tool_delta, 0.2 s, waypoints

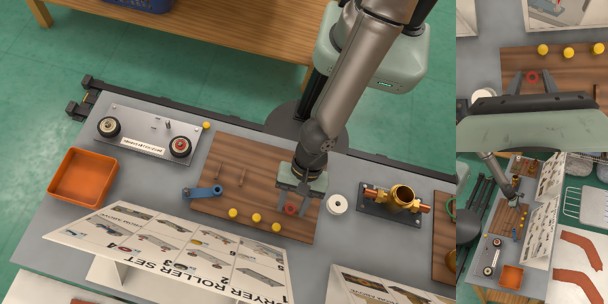R 181 820 245, -11 90 -42, -97 0 24, 42. Camera 843, 3 90 43, 100 -3 0

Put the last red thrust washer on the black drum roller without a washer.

R500500500500500500472
